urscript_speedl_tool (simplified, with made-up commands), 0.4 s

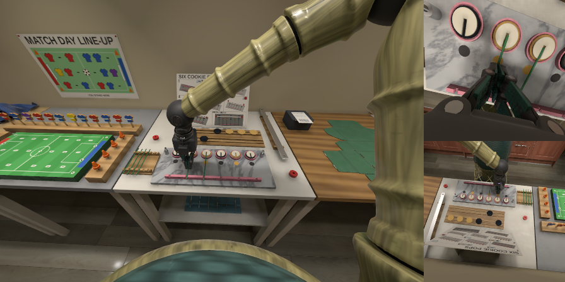R -96 456 390, 0 100 1, 100 0 -4, 3. Camera 503, 0 66 76, 100 0 0

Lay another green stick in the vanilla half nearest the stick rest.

speedl(in_tool([-0.001, 0.001, 0.009, 0.00, 0.00, 0.00]), a=5)
rq_move(255)
